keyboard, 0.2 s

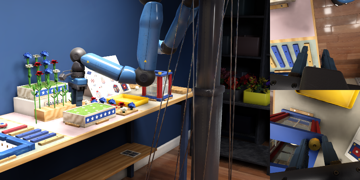R 69 387 2490, -1 100 0, -99 -1 17, 32. L -273 416 1678, -6 100 1, 60 4 -80, 33. Base. Camera 1425, 0 21 98, 100 0 0

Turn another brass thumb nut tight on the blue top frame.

R> q25
